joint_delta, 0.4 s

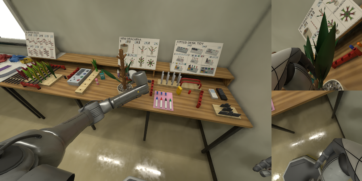R joints 33 122 -75 124 -48 45 -139, 297 -392 269, -35 75 -55, 47 -37 -80, 14, tips 15 29 134, 16 72 136, 7 47 80, -11 44 71. L joints 46 20 -44 77 -14 -89 65, 784 205 189, 22 38 -90, -86 -37 -36, 14, tips 15 -30 134, 17 -72 135, 7 -47 79, -11 -44 71. Torso joints 750. Base. Camera 136 16 714, 71 16 -69, 22 -98 0

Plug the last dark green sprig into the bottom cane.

R500500500500500500500501t500500500i501500500m500500500r500500500 L500507515551502458474501t500501500i500500500m500500501r500501500 B500500500
